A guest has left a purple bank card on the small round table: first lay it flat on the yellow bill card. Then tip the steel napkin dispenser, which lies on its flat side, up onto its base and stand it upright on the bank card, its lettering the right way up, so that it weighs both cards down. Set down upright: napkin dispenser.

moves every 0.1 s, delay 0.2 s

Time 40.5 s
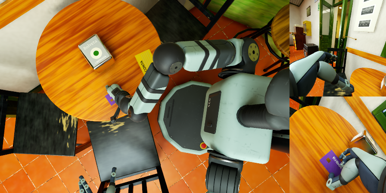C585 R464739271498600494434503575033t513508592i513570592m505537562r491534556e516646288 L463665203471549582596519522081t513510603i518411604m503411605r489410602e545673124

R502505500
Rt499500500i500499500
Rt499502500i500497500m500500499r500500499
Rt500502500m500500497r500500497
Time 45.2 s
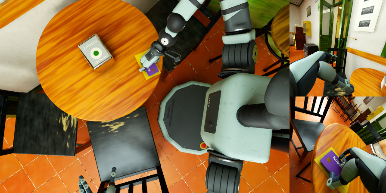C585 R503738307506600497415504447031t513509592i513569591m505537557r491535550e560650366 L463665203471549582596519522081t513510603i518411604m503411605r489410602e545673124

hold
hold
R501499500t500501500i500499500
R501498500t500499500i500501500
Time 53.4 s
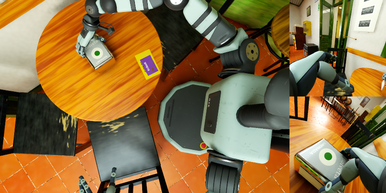C585 R442720321513598484419501441080t514478596i518594601m504593604r490594600e524655342 L463665203471549582596519522081t513510603i518411604m503411605r489410602e545673124

Rt498504502i499490503
Rt498504502i499488504m500493501
hold
Rt497505501i499489503m500492501r500497501
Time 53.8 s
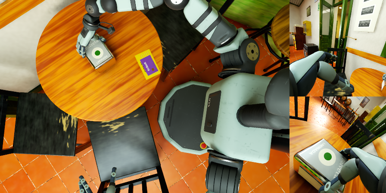C585 R442720322513598484419501441080t514479598i518594601m504592605r490592601e524655342 L463665203471549582596519522081t513510603i518411604m503411605r489410602e545673124

R501500500500500500500t497505502i499487504
hold
Rt497506502i499486504m500490501r500496501
hold
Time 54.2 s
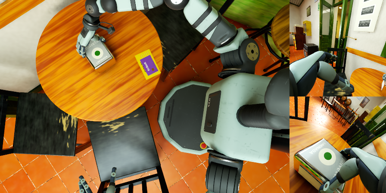C585 R442720322513598483419500441080t514480598i518593602m504591604r490592601e525655342 L463665203471550582596519522081t513510603i518411604m503411605r489410602e545673124

R501499500500500500500t497508503i499486504
Rt497509503i499485504m500490501
hold
Rt497511504i500484505m500489502r501496501
hold
Rt501506503i500492503m500494501r500498501
R501500500t500501500i500499500m500500499r499500500
Rt500500499i499500500m500501499r500501500
Ri500499499m500501499r500501499
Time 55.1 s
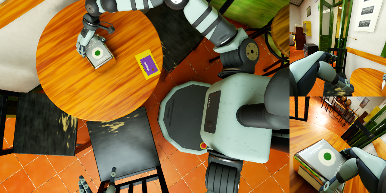C585 R442720322513598483419500441080t514479598i518594602m503591605r490591601e525655342 L463665203471549582596519522081t513510603i518411604m503411605r489410602e545673124

Rt499499499i500499499r500501499
Rt499499499i500500499m500501499r500501499
Rt498495497i500504498m500505497r500505497
Rt497493495i500510494m500511492r500510493
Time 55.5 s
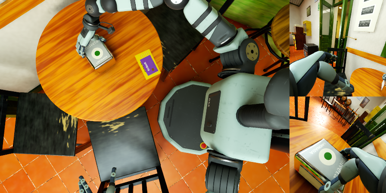C585 R442720321513598484419501441080t515478597i518595600m503593603r489593600e525655342 L463665203471549582596519522081t513510603i518411604m503411605r489410602e545673124

Rt497492492i500511492m500512491
Rt499496496i500507495r500509494
Rt500500499m500504497
hold
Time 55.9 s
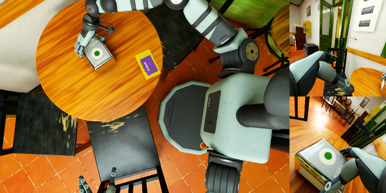C585 R442720322513598484419501441080t512471592i518603595m503603597r489602594e525655342 L463665203471549582596519522081t513510603i518411604m503411605r489410602e545673124

hold
Rt500501501
R502500501
R502501501
R502501501500500499500
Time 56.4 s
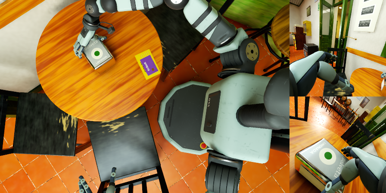C585 R442720322513598484419501441080t513471591i518606593m503607594r489607591e525655342 L463665203471549582596519522081t513510603i518411604m503411605r489410602e545673124

R502501501
hold
hold
Rt500503503i500497503m500497503r500497503
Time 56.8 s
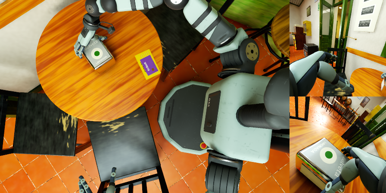C585 R442721322514598484419501441080t513471591i518606593m503607594r489607591e524655342 L463665203471549582596519522081t513510603i518411604m503411605r489410602e545673124

Rt500505504i500496504m500496504r500495504
Ri500495504m500495504r500495504
Rt500499499i500493505m500494504r500494504
Rm500494503r500494504
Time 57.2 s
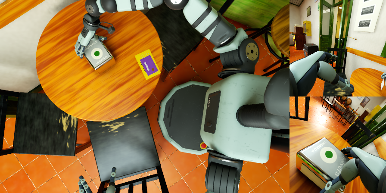C585 R442721322514598484419501441080t513474594i518603596m503603597r489603595e525655342 L463665203471549582596519522081t513510603i518411604m503411605r489410602e545673124

Ri500498500m500495503r500494503
Ri500499500m500495503r500494503
Rm500496503r500497502
Rm500495503r500501500
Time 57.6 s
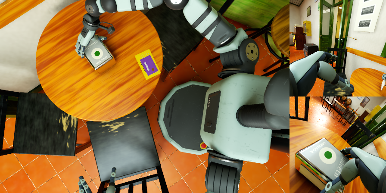C585 R442720322514598484419501441080t513472593i518599598m503597601r489597598e524655342 L463665203471549582596519522081t513510603i518411604m503411605r489410602e545673124

Rt500504502i500498501m500499500r500499500
Rt500507504i500496502m500499499r500498501
Rt499506504m500500499r500498501
Ri500497502m500497501
Rt498503502i500496502m500495502r500498501
Ri500495502m500495502
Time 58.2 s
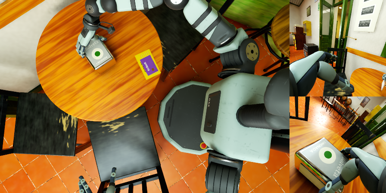C585 R442720322514598484419501441080t514477596i518598599m503595602r489595599e524655342 L463665203471549582596519522081t513510603i518411604m503411605r489410602e545673124

Rt499503501i500494502m500495502r500498501
Rt499503502i500494503m500495502r500497501
Rt498504502m500494502r500497501
Ri499494503r500497501
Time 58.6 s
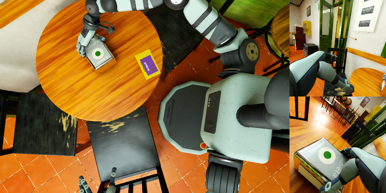C585 R442720322513598484419501441080t514480597i518595600m504593604r490594600e525655342 L463665203471549582596519522081t513510603i518411604m503411605r489410602e545673124

Rt498505501m500494501
Rt498505502i499492503
hold
Rt498505502i499490503m500492501r500497501
hold
Rt498508502i499490503r500497501
hold
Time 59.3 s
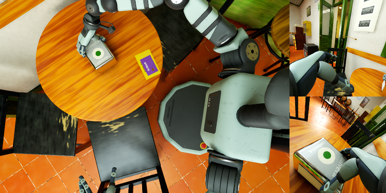C585 R442720322513598483419501441080t513481599i518594601m504592604r490592601e525655342 L463665203471549582596519522081t513510603i518411604m503411605r489410602e545673124

R501500500500500500500t498509503i499490503m500491501r500497501
Rt498509503i499489504m500490502r500496501
hold
Rt497511504i500487504
Rt498508503i500492503m500494501r500498501
Rt500501500i500499500m500499500r500499500
Rt500500499i500501500m500500499r500501500
Rt500499499i500500499m500500499r500501499
Ri500500499m500501499r500501499
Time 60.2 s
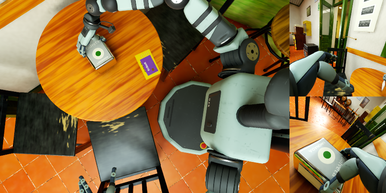C585 R442720322513598483419501441080t514481599i518595601m504593604r489592601e525655343 L463665203471549582596519522081t513510603i518411604m503411605r489410602e545673124

Rt499499499r500501499
Rt498496497i500504498m500504498r500504498
R501499501t496492495i499509494m500511492r500511493
Rt497492493i499513491m500513490r500511493
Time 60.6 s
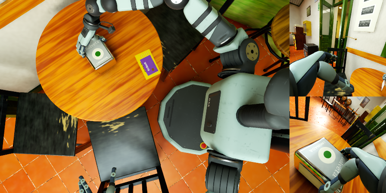C585 R442720322513598483419501441080t515479597i518597599m504595603r489594599e525655342 L463665203471549582596519522081t513510603i518411604m503411605r489410602e545673124

Rt498494494i500507495m500508494r500509494
Ri500501499
Rt500501500
Rt501502502
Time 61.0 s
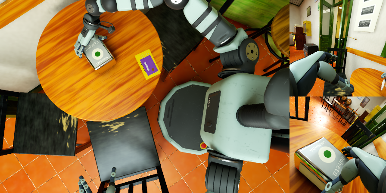C585 R442720322513598483419501441080t512470590i518608592m504607594r489605592e525655342 L463665203471549582596519522081t513510603i518411604m503411605r489410602e545673124

R502500500
R503501500501500500500
hold
hold
R501499500m500499501r500499501
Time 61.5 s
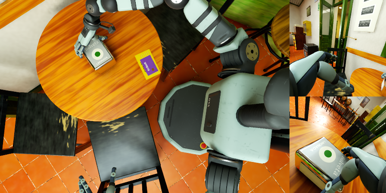C585 R443721322513598484419501441080t513471591i518606593m503607594r489607591e525655343 L463665203471549582596519522081t513510603i518411604m503411605r489410602e545673124

Rt500504504i500497503m500495504r500496503
Ri500496503m500495504r500495504
Rt500504503i500496503m500495504r500495504
Rt500498498i500495504m500494504r500495503
Rm500494503r500495503
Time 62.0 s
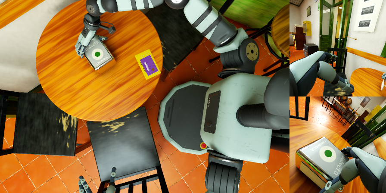C585 R443720322513598484419502441080t513475595i518603596m504602598r489602595e525654342 L463665203471549582596519522081t513510603i518411604m503411605r489410602e545673124

Ri500501500m500494504r500495503
Ri500501499m500495503r500496503
Rt500502501i500496502m500499500r500495503
Rt500510506i500490505m500497500r500498501
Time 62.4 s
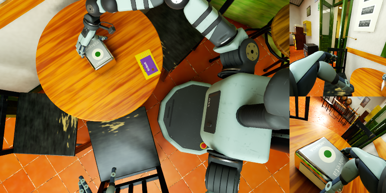C585 R442720322513598484419501441080t513472592i518602597m504596602r489597598e525654342 L463665203471549582596519522081t513510603i518411604m503411605r489410602e545673124

Rt500519510i500485506m500494500r500497501
Rt500514507i500490504m500495501r500497501
Rt499513505i500488504m500493502
Rt499513505i499488505m500492503
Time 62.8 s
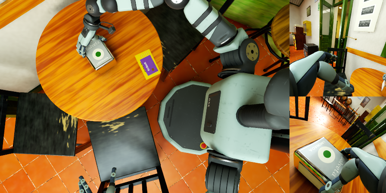C585 R443720322513598484419502441080t514480598i518595600m504594602r490594600e525654342 L463665203471549582596519522081t513510603i518411604m503411605r489410602e545673124

Rt500514505i499487505m500491503r500498501
Rt500514505i499486505
hold
Rt498516505i499484505m500491501r500498501
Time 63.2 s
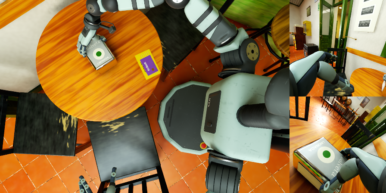C585 R443720322513598484419501441080t514482599i518595601m504592604r490593600e525654343 L463664203471549582596519522081t513510603i518411604m503411605r489410602e545673124

hold
Rt498518505i499482505m500490501r500497501
Rt499520505
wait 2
R501498500
R501494500500500500500
R505488499500498503500t497518505i499481505m500489502r500496501
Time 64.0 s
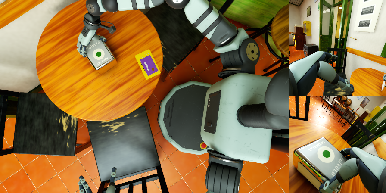C585 R443720322513598484419501441080t515482600i518594601m504592604r490592601e525654343 L463665203471549582596519522081t513510603i518411604m503411605r489410602e545673124

R510481498500495506500
R516480499499493510500
R520482498498490513500
R521483498498489514500
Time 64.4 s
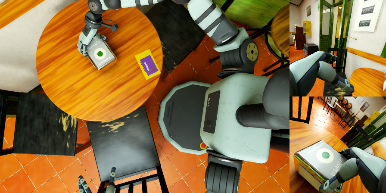C585 R445715322508598484422496437080t514482600i518593602m503592604r490591601e528651345 L463665203471550582596519522081t513510603i518411604m503411605r489410602e545673124

R521484498498489514500
R522486497498488515500
R522487497498488515500t497517504i499484504m502489501
R522487498498488514500
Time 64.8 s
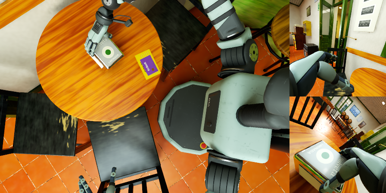C585 R454708320487597481439477424080t514482600i518593602m503592604r490591601e543647356 L463665203471549582596519522081t513510603i518411604m503411605r489410602e545673124

R522488498498488514500
R522489498498489514500
R523490498498489514500
R522491498498488515500
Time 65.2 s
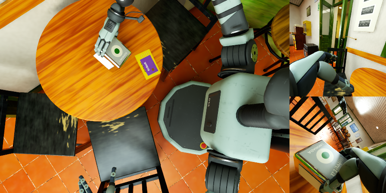C585 R463704319470592475460464416080t514483600i518593602m503592604r490592601e553648363 L463665203471549582596519522081t513510603i518411604m503411605r489410602e545673124

R522493499498488515500
R522494499498489514500t496515504i499483504r500496502
R522494499498489514500e517514510
R521495499498488514500
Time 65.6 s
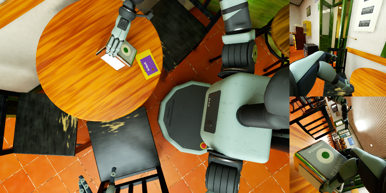C585 R472701318455583467484456412080t514483600i518593602m503592604r490592601e563652368 L463665203471550582596519522081t513510603i518411604m503411605r489410602e545673124

R521496499498488514500t495515504r500493502
R521497498498489515500
R521499499498489515500
R522500499499488514500
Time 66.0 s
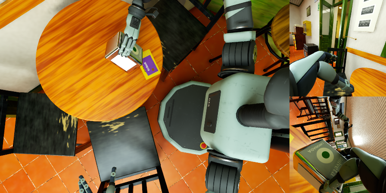C585 R479700318446573457507453412080t514482600i518592602m504592604r490591601e568656370 L463665203471550582596519522081t513510603i518411604m503411605r489410602e545673124

R521501499499488514500
R521502499498488514500
R521503499498489514500
R520504499498489515500t495515504r501492502
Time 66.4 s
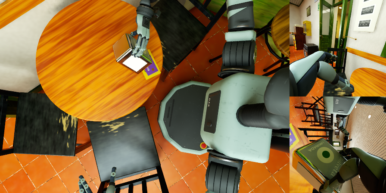C585 R489700317440557444536457417080t514482600i518592602m504592604r489591602e574662373 L463665203471550582596519522081t513510603i518411604m503411605r489410602e545673124

R520506499498488515500
R520507499498488514500
R520507499498489514500
R518507500498489514500
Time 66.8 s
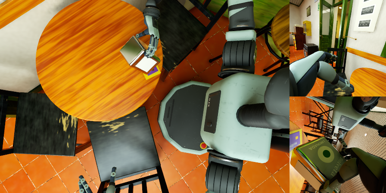C585 R497703316440542432558466426080t514482600i518592602m505591604r490590602e577665374 L463665203471550582596519522081t513510603i518411604m503411605r489410602e545673124

R515507500498488515500
R511508500498488515500e484498498
R506508501498489514500e479498496
R504508501498489514500e476502497
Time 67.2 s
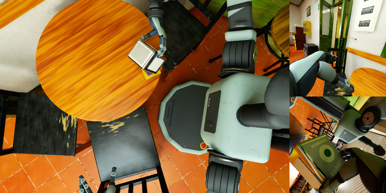C585 R504706315445527421577479439080t514482600i517592602m505591604r490590602e573665373 L463664203471550582596519522081t513510603i518411604m503411605r489410602e545673124

R503508501498489514500e477507497
R502507500498490513500e480510496
R502506500498492510500e485510498
R502503500499496506500i501483504m498491501r500493502e491506498
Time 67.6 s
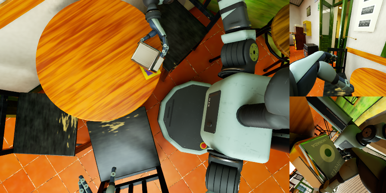C585 R505710316455515412588495453080t515482600i517592602m505591604r490590602e564667372 L463665203471550582596519522081t513510603i518411604m503411605r489410602e545673124

R502501500500498503500
R501499499
hold
hold
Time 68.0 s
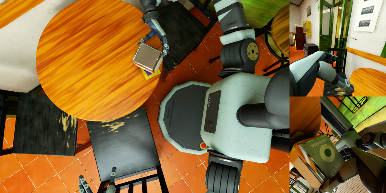C585 R505711316458512410591500458080t515482600i518592602m504591604r490590602e561668371 L463665203471550582596519522081t513510603i518411604m503411605r489410602e545673124

hold
hold
hold
R502499498
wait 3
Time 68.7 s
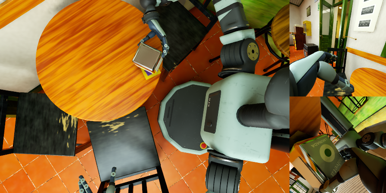C585 R505711315458512410591500458080t515482600i518592602m504591604r490590602e561668371 L463665203471550582596519522081t513510603i518411604m503411605r489410602e545673124

hold
R504500499
R505500499
R506500500
R505502500e495501499
R503504499
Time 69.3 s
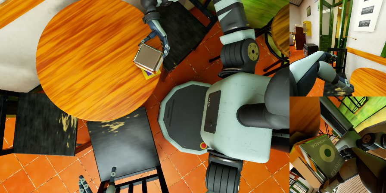C585 R506711315458512410590500457080t514482600i518592602m504591604r490590602e561667371 L463665203471550582596519522081t513510603i518411604m503411605r489410602e545673124

R501505499i500482505m499490502
R501505499
R501505500
R501505500t498514503e493505498
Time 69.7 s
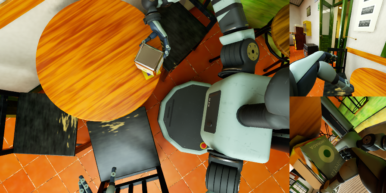C585 R507713315458512410591500458080t512482600i518593602m504591604r490590602e559668371 L463665203471550582596519522081t513510603i518411604m503411605r489410602e545673124

R501497499e500499500
Rt501514503i500481504m500489501
hold
hold
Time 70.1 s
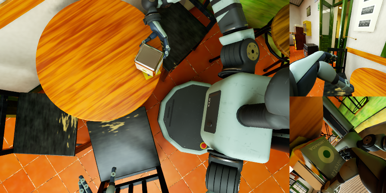C585 R507713315458512410591500458080t513483600i519593602m504591605r490591602e558668371 L463665203471550582596519522081t513510603i518411604m503411605r489410602e545673124

Rt499513503i499481504m499489501r500491502
hold
hold
R502501500
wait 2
Rt500514504
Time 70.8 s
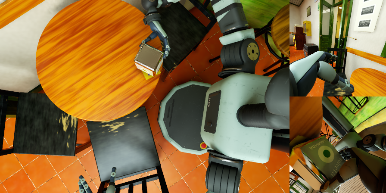C585 R507713315458512410591501458080t513483600i518592602m504590604r490590602e559668371 L463665203471549582596519522081t513510603i518411604m503411605r489410602e545673124

hold
hold
R501499500500500500500
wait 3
Rt501510504i499489503m500494501r500495502
Rt500501501i500498501m500499501r500499500
Rt500500499i500501500m500501500r500501500
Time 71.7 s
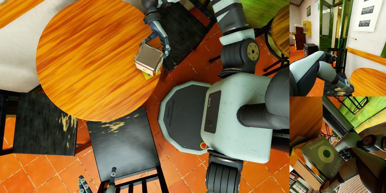C585 R507713316458512410591501458080t514480599i518593602m504591605r490590602e559668371 L463665203471550582596519522081t513510603i518411604m503411605r489410602e545673124

Rt500501500
R501500499t500500499i500499500m500500499r500501500
Rt500499499i500500499m500501498r500500499
Rt500496498i500503498m500504497r500503497
Rt501495496i500507495m500510493r500506496
Rt499496496i499507495m500508495r500510493
Rt497498497r500508494
